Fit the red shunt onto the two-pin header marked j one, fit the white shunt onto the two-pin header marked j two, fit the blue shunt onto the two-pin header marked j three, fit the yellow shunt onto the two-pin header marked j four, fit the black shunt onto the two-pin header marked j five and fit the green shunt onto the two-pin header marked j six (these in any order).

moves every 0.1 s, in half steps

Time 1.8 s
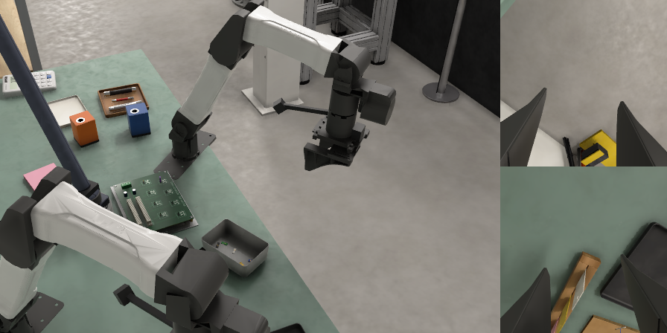C538 R469700376498600502543499590075 L533701509499600500543500590075

R500500500500500500460
R507506511502492500460
R519518529503482497460
R542526556506462492460
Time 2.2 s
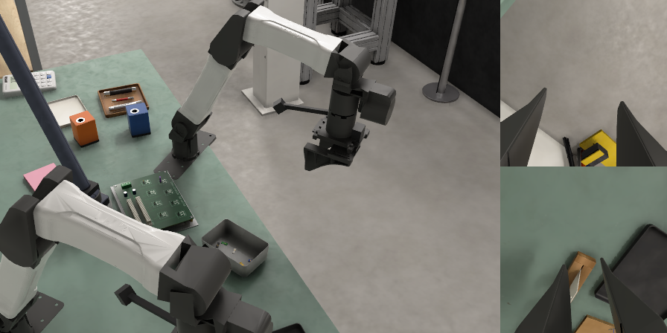C538 R471701379499600503537498593035 L533701509499600500543500590075

R565532586509444488477
R574534610510430481500
R568534620510426481500
R558534628510424481500
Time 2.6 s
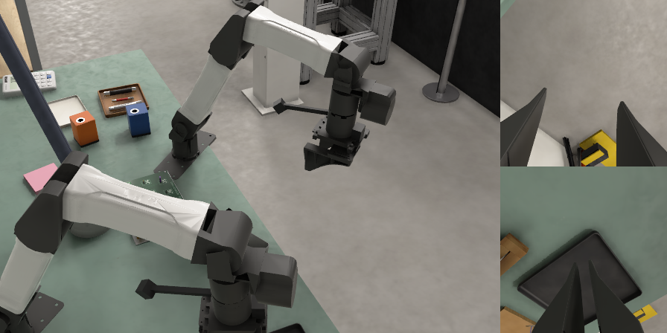C538 R484706399510599510494491599012 L533701509499600500543500590075

R552530638510424481500
R542528646510422479500
R529528653510422481500
R515528657512422481500
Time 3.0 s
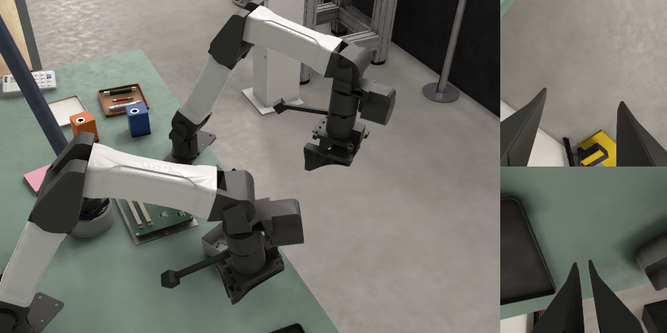C538 R492710426516596522446490583012 L533701509499600500543500590075

R506526663512422479500
R496524663512424479500
R484518666514424478500
R480514646512434481500
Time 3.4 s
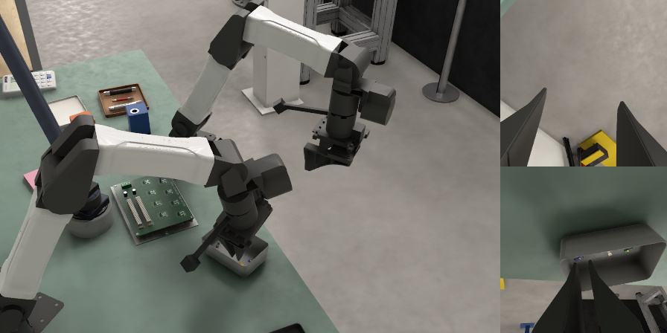C538 R493713452516592535415495553012 L533701509499600500543500590075

R480512609509450488500
R483510570506468492500
hold
R494512512
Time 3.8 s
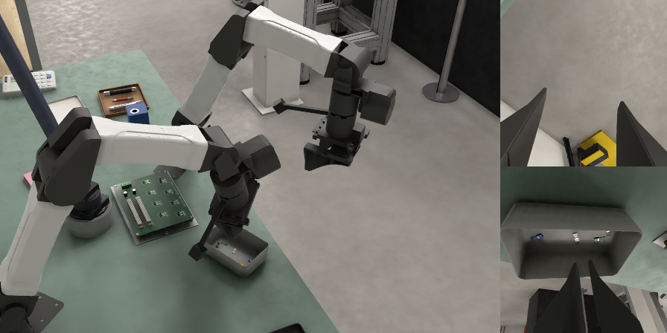C538 R490713467514589543405500532012 L533701509499600500543500590075

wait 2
R501510506500498498500
R509510512498500490500
R509522510495502489500
R499540506495502495500
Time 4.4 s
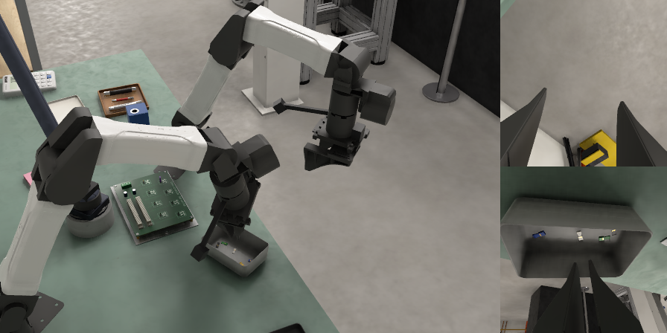C538 R491715469518589542405504532012 L533701509499600500543500590075

R496546499496500501500
R501540496
R502536498
R500536498
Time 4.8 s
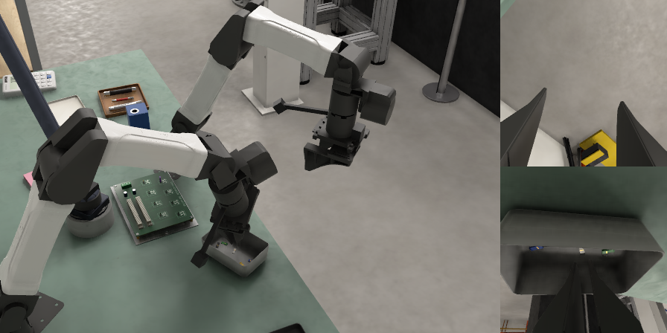C538 R492720468519589541405505532012 L533701509499600500543500590075

R497532497
hold
R495518497
hold
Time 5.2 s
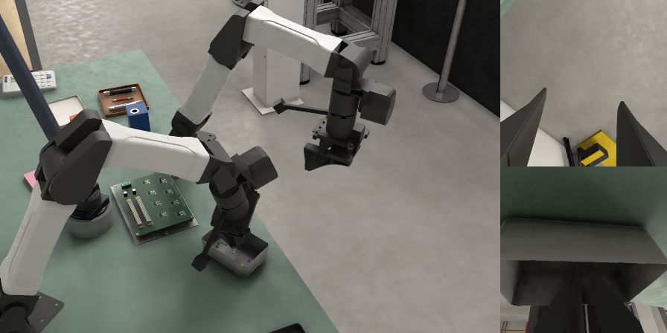C538 R492722468519589541405505532012 L533701509499600500543500590075

hold
R498510500500500500500
R495504507502498500500
R495506505
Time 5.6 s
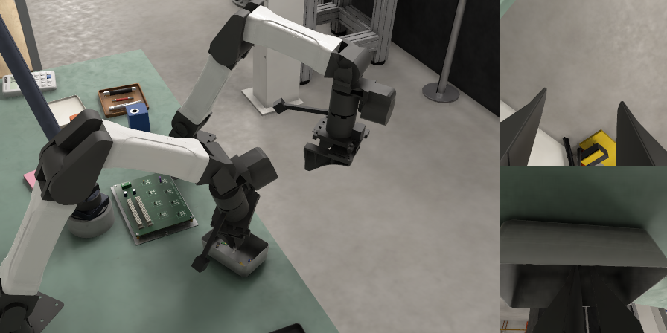C538 R491722469519589541405505532012 L533701509499600500543500590075

R496512501501500504500
R496518499
R494520501498500502500
R494522501
hold
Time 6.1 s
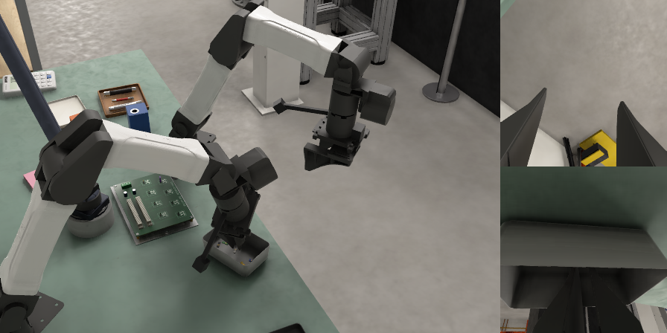C538 R492723469519589542405506532012 L533701509499600500543500590075

hold
R495514497498500502497
R498506498
R496506499498500502497
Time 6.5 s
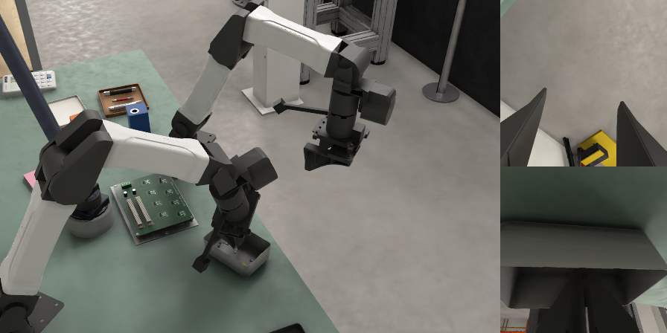C538 R492722469519589542405506532004 L533701509499600500543500590075

R498506498
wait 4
R502476502500500500500 L486494493505510497460
R506446501502502498500 L472488484511522493460
R506420492502508502500 L453480472516536488460
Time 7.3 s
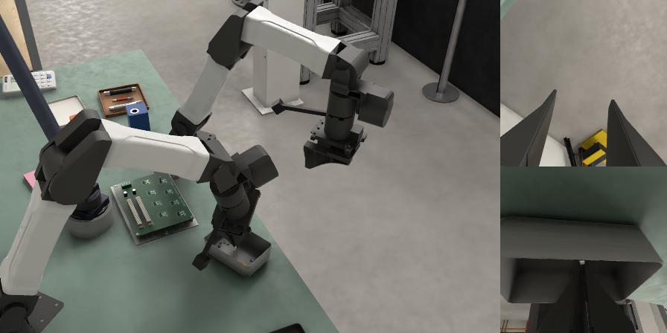C538 R492720469519589541406505532005 L531701508500600503548497588045

R504408474503518505500 L438470461521548483465
R504428437504542519500 L432462456521556477500
R505462406505566530500 L435458457520558473500
R504486392507580537500 L434460464520558471500
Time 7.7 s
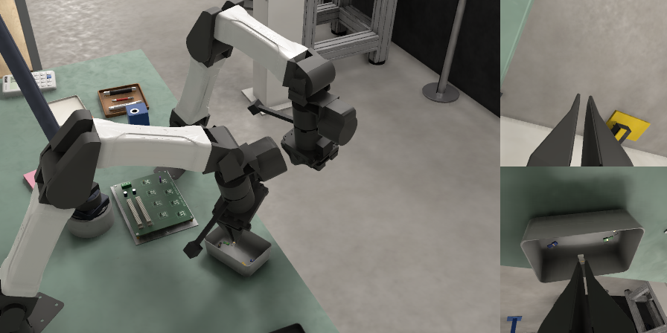C538 R492711459517591538416493553005 L520696500515598514572480567009

R503496405507582539500 L433466466522558470500
R502504430508576537500 L429478469525560474500
R501512452508568535500 L425488470527562475500
R502512471510562533500 L421502467532566476500
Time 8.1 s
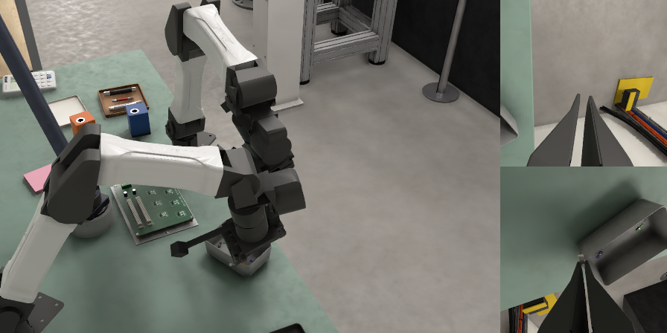C538 R493710445515593534449477583005 L508692494534592519585461536009

R504506491509554529500 L420514465533568476500
R507498513512548526500 L419524461535570475500
R505494532514544526500 L418532457536572471500
R494492563517540531500 L414536448532572468500
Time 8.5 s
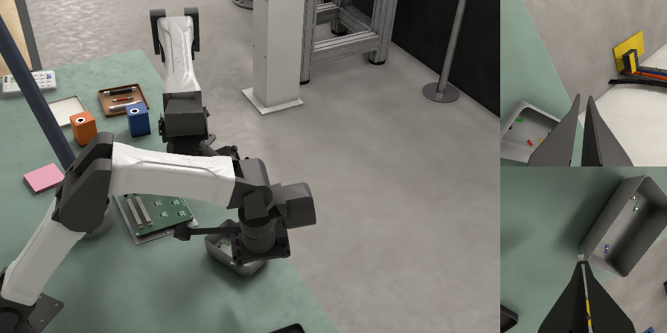C538 R494710445510593536488465593005 L491695485558580517581444483009

R479494589519540539500 L410536440525572466500
R461496618519540549500 L417530441515566468500
R449498629519538555500 L431526448508556472500
R452500612514530550500 L461522464504538481500
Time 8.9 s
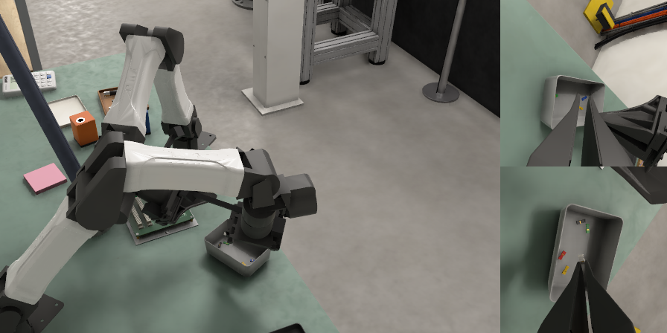C538 R488708464496589546523456587005 L476700475575566497555434449009

R461502583509522539500 L487520478501522487500
R478502546505512521500 L502516491
R491502523502506510500
R496506509
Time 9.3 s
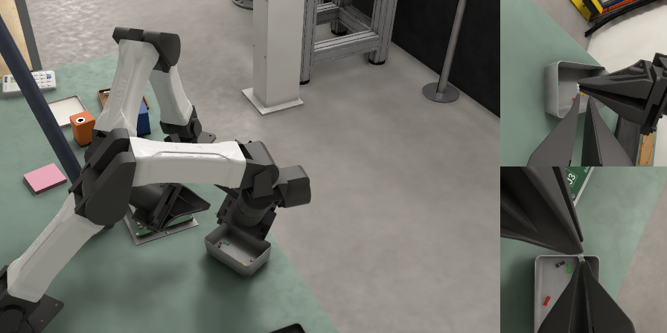C538 R483708474487586550538458582005 L474703472577562490548432445009

hold
R498504502503500503500
R497498505506496501500 L503506503498498502500
R494492510510492498500 L503510505495496507500
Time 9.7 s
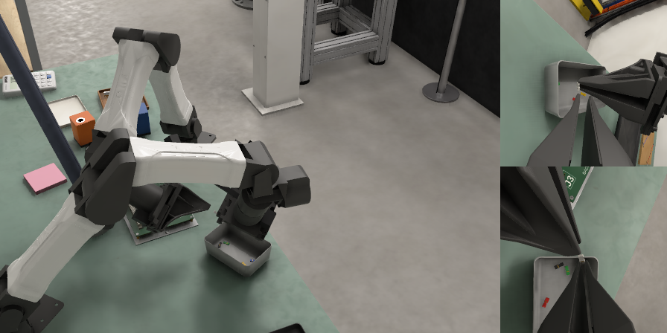C538 R483707475486585551537456582005 L474703472577563490548432445009

R495492505512492497500 L506518509498494509500
R497494505510494498500 L512520508501494504500
R495496505506494499500 L515514503502494500500
R498496502504496499500 L514510499
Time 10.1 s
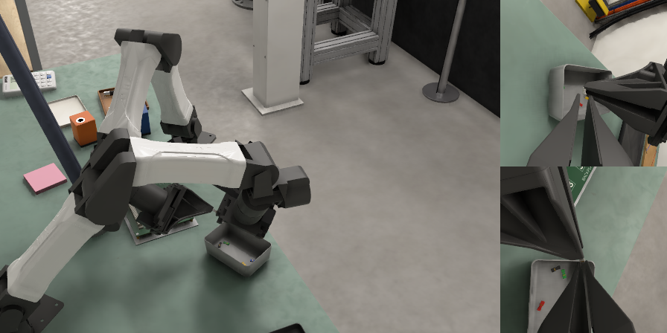C538 R482707475485583554533453582005 L475706473576565492551433446009

R500496500504496499500 L512510497502496498500
R500494502 L510510498
R501496504504498499500 L505508497502498498500
hold
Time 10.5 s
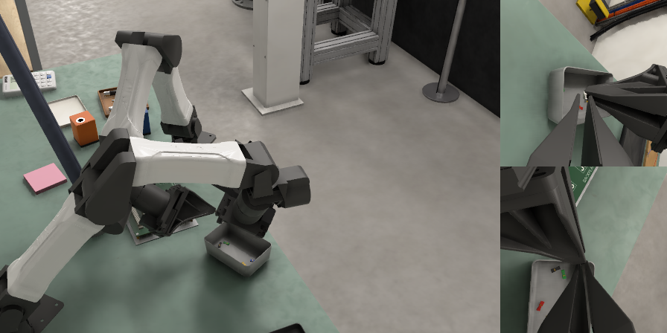C538 R482706475485583554533452582005 L476706473576564493552433447009

R501498504
hold
L503502497500500498497
R500498502 L502500498500500500500
R500500500500500500500 L498502500500500502497
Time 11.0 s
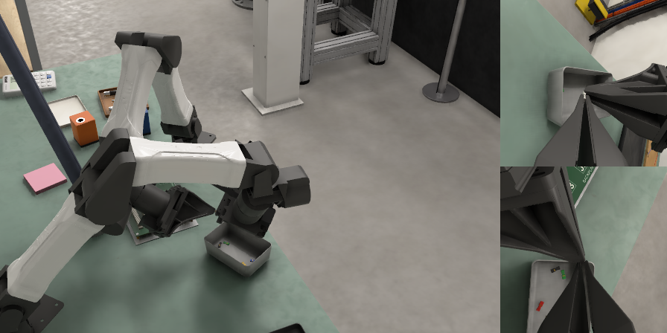C538 R482706475485583554532452582005 L476706473577564493551433446002

R500500500 L498502502
hold
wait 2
L498502502500500502506
hold
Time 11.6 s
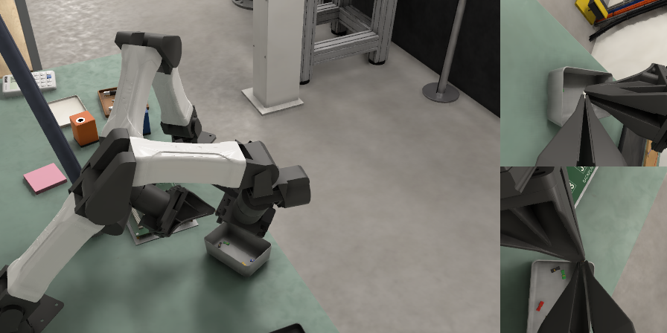C538 R482706475485583554532452582005 L476706473577564493551433446001

hold
R500500500500500500510
R500500500500500500507
hold
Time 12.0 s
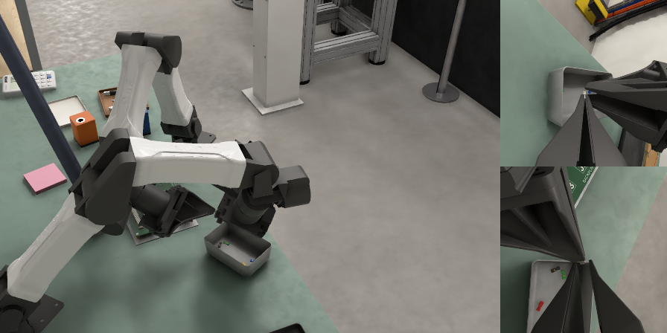C538 R482706475485583554532452582012 L476706473577564493551433446001

hold
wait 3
R506492488 L484494502
R510486479496500501500 L471488507499496504500
R512486479489502498500 L458488522489486517500
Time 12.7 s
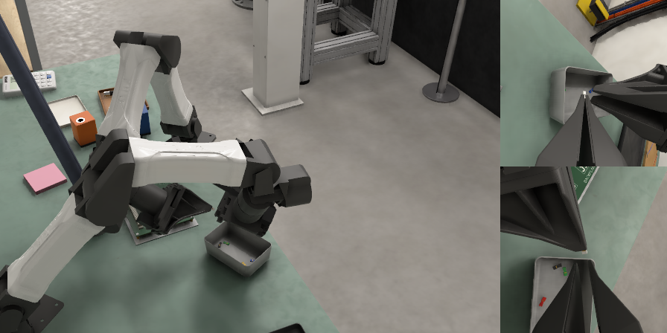C538 R483704473485583553533453582012 L474705474576565494553433447001

R515494484483504496500 L448500543478474532500
R515506486473506492500 L439514565464454549500
R520508489468506485500 L432524581457438561500
R523514495465506479500 L421528586458430567500
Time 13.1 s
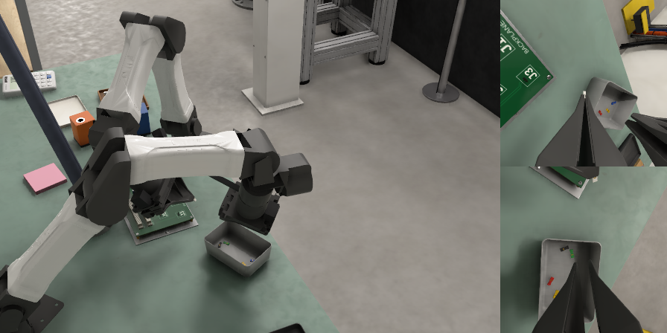C538 R485705471492592539533465588012 L462708486554584496583447482001

R526512498464508477500 L412526580463428570500
R533500499467510473500 L406520573471426570500
R536488498469512470500 L405514569479426568500
R536482498471512470500 L414514556485438559500
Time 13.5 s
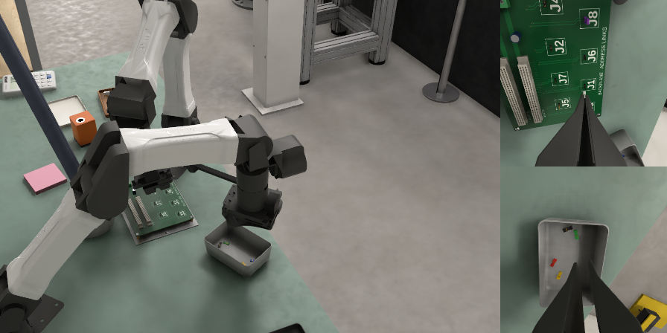C538 R490708469506598517534482592012 L445712499514599495594488531001

R534480498473512471500 L434516542492454545500
R529482500480510474500 L460524523496472530500
R523488501485508481500 L482528512
R515490503493504487500 L497520505499494504500
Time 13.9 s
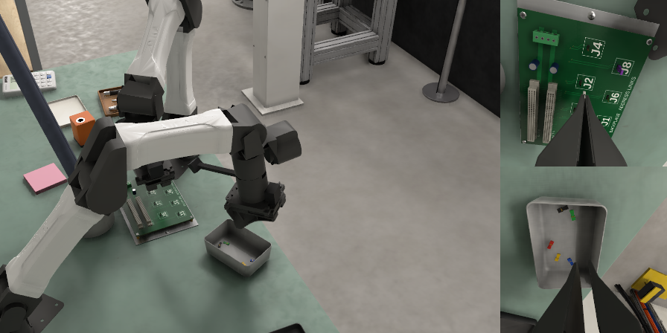C538 R494708469518598503538490592012 L438716503499600494589504546001

L500510502
hold
hold
L496498499501498504500
L491496496501498506500
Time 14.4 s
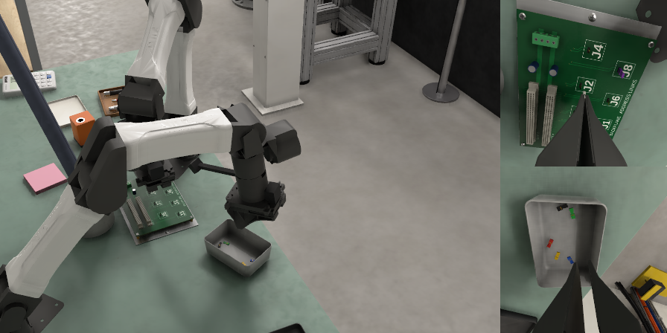C538 R494708469518598502538491592012 L437716503498600494589504546001

L488496494503498505500
L490496492
L494496491501496504500
hold
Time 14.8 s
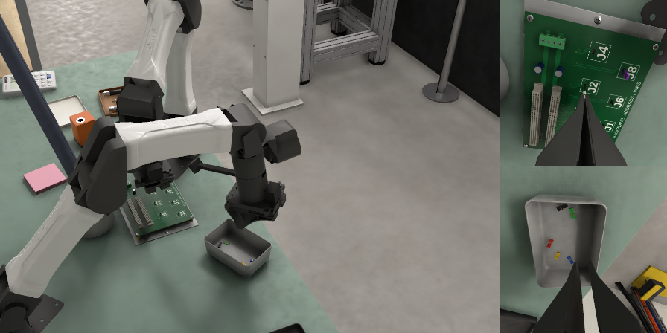C538 R494708469518598502538491592012 L436716503496600496588506547001

L498498498500498502500
L500500500500500500500
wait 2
L498502502502502500500
L499502504502506502500
L498502502502506502500
hold
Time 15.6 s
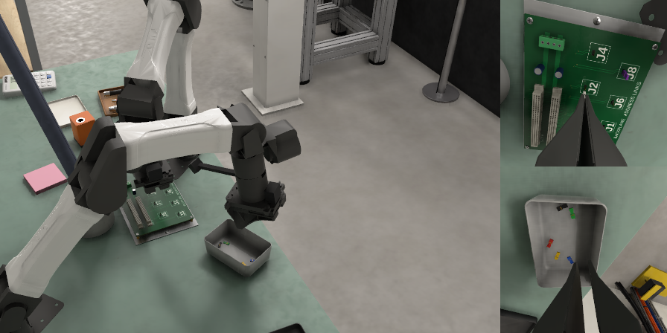C538 R494708469518598502538491592012 L436716503495600496590506544001

L500500500
L500498500500500500500
hold
L500498498
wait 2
L500504502504500499500
L503508503506500499500
L502512502505500497500
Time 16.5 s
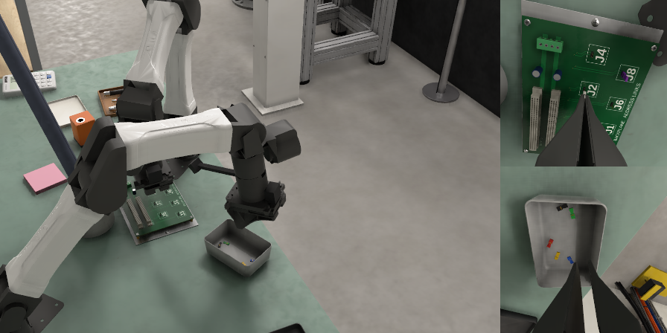C538 R494708469519598502538491592012 L436717503496600498590504544001

L504514501503500495500
hold
hold
L508514498497498497500
L508520498495498497500
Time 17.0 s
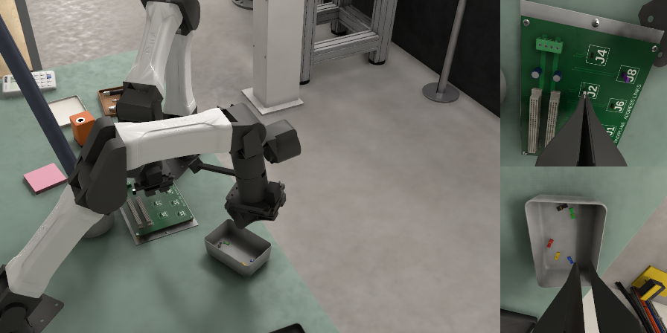C538 R494708469519598502538491592012 L436718503496600499589504545001

L508522498493498495500
L507518496493496495500
L509518496
L507516496497498497500
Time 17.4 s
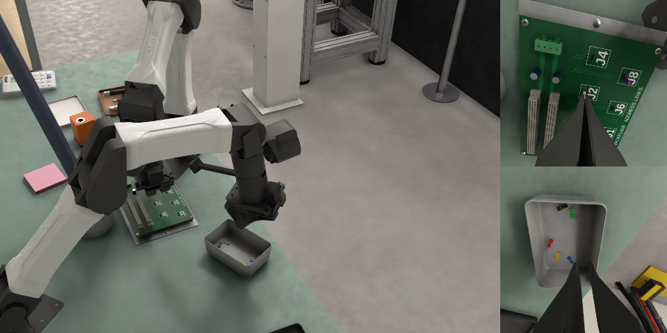C538 R494708469519598502538491592012 L437719503496600496589505546001

L503510497498500498500
L502502500498500500500
L502500500
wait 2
L502500500498500500510
L500498500500500500509
hold
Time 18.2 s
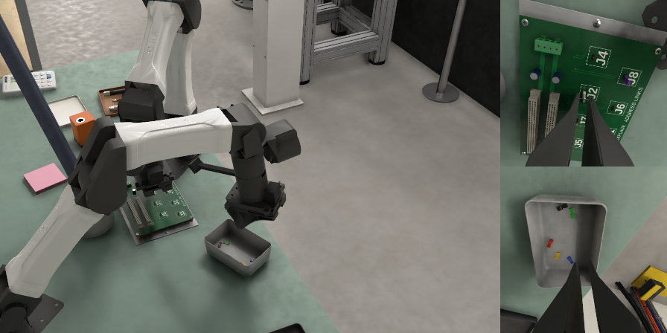C538 R494708469519598502538491592012 L436719503496600496589506545010

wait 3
R500512498497502503500 L501474496498496502500
R492532494494502510500 L500444492493488506500
R490540492492502512500 L505404487481470515500
R492538494492502510500 L511384487472454521500
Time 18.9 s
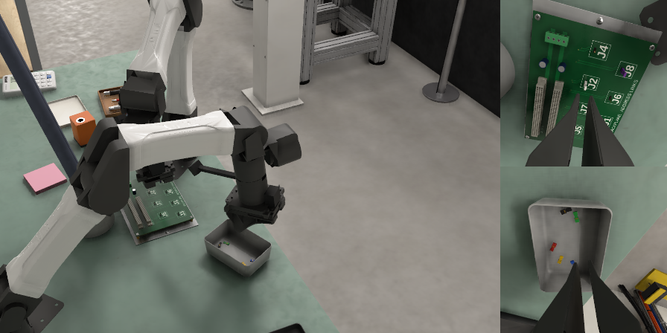C538 R493710468515599501539493592012 L437711502493599492585510552010

R493530495 L511410493477462517500
L504454499490480509500
R497518495
hold
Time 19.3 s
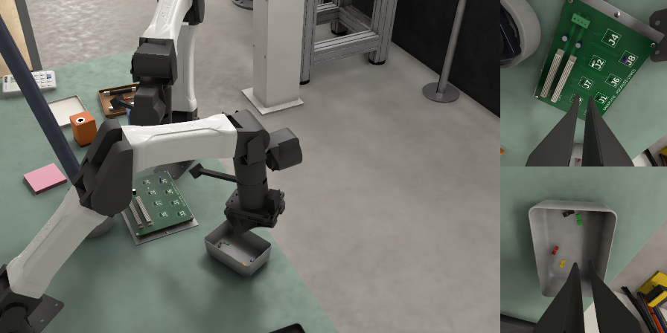C538 R493712467514599499539495592012 L438700502489597480575521563010

R494518499496502501500
R480514511493502489500
R468510522491502477500
R470514523493500477500
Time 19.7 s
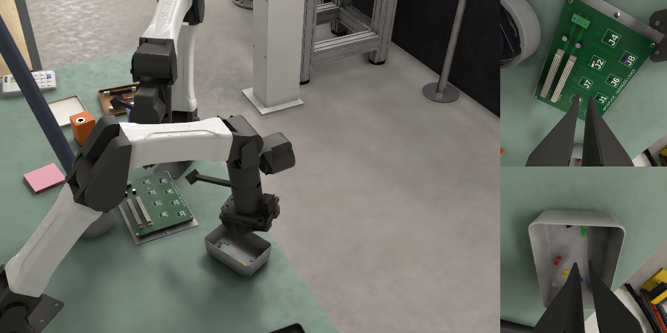C538 R491716468516599496540497592012 L438700502489597480575521563010

R491524514
R503532505
R500528502502500498500
R500514500
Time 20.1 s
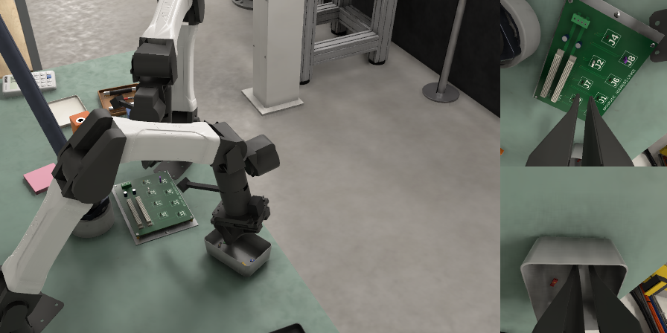C538 R488722471524597494539496592012 L438700502489597480575521563010

hold
hold
hold
R503508493498500502500
R505512493
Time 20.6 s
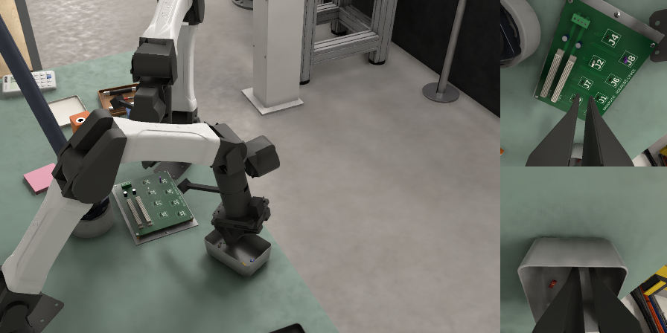C538 R489723471524597495539496592012 L438700502489597480575521563010

R505514495
R505518497498500502500
R502522498
R500522498498500502500
R498524498
hold
R499524496
hold
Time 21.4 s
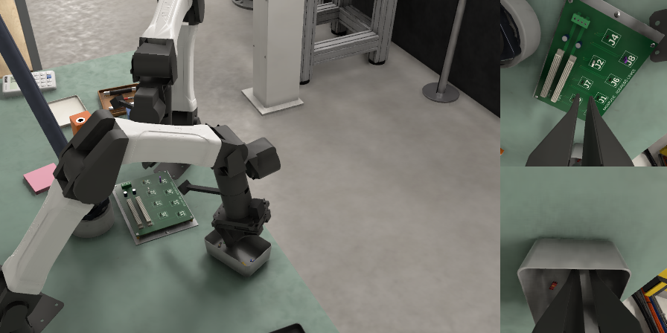C538 R489723470523597494539496592012 L438700502489597480575521563010

R498522498498500502497
R498516498
R496508499500500502497
R496508499
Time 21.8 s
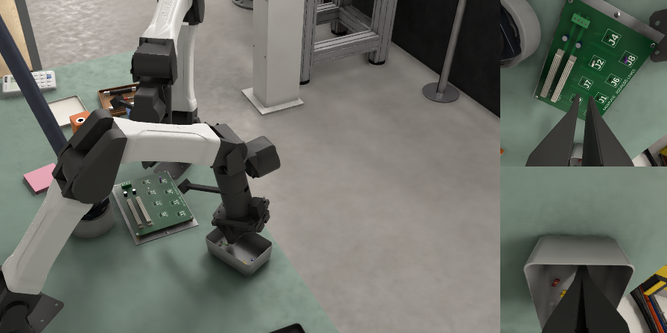C538 R489722471524597495538495592000 L438700502489597480575521563010

hold
R496514499498500502500
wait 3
R498508498500500502512
R500502500500500500500
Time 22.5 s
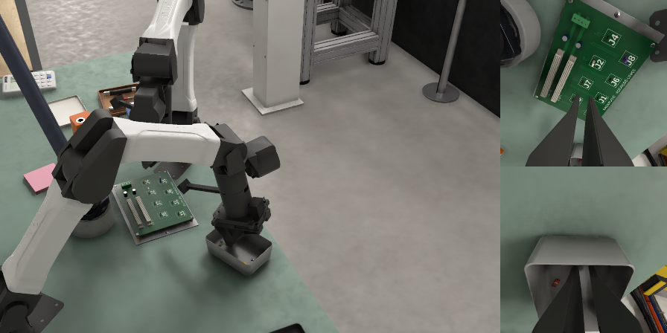C538 R489722471524597495538495592012 L438700502489597480575521563010

R498502500
R500502498
hold
hold
L500496500500498502500
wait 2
R502476502502500498500
R504452501502500500500
R510438498504500507500
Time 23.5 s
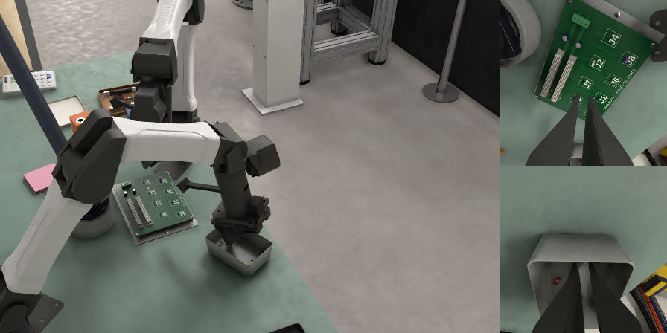C538 R488720470523597494539496592012 L438700502489597480574522563010

R514440497508498517500
R520468489513498528500
R516502482514500536500
R509518484509500529500
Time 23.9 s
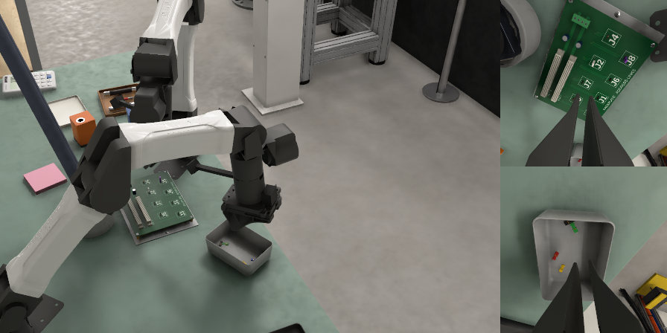C538 R492712469510599502538494592012 L438700502489597480574522563010

hold
hold
hold
R495502505498490492500
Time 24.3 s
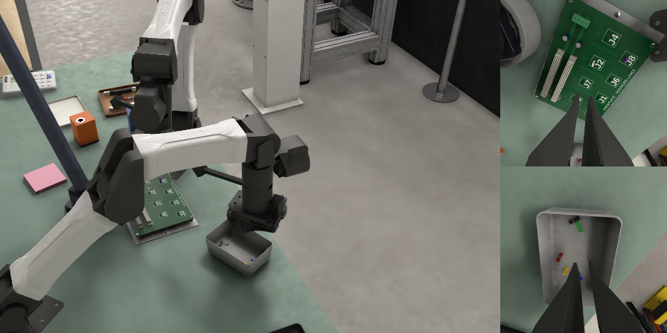C538 R492713468504600503539496592012 L438700502489597480574522563010

R490498509494480483500
R481498506493474477500
R481490508494474475500
R484486510494474475500
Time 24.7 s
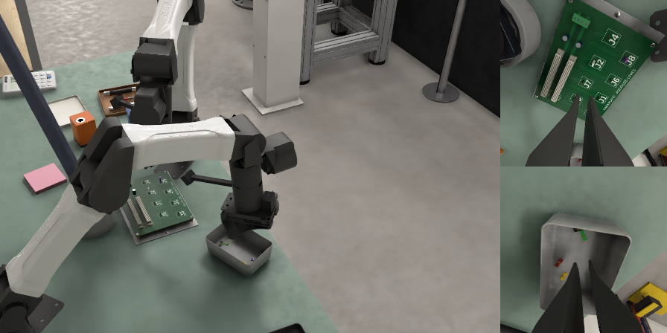C538 R489715469514599500526497597012 L438700501489597480574522563010

R488490511494476475500
R490514509496482481500
R493538504
R496548501498496498500
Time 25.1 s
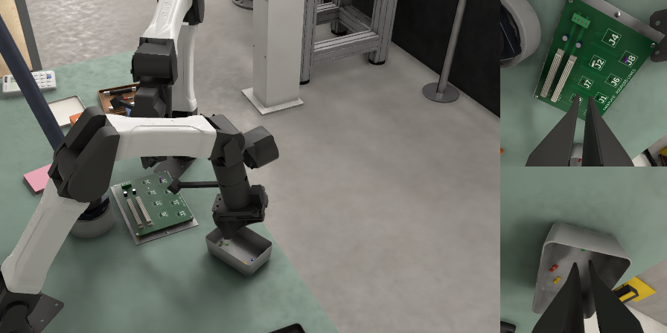C538 R487719471525597499515497599012 L438700501489597480574522563010

R496540499498498502500
R498528498
R496524499497498503500
hold
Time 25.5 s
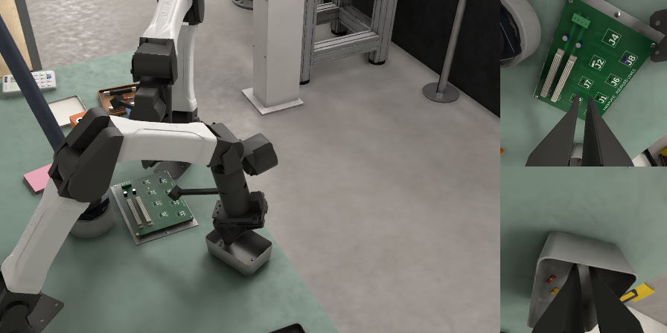C538 R487722471525597500515496599012 L438700501489597480574522563010

R495518495
hold
R500514498499500504500
R506512499501502504500
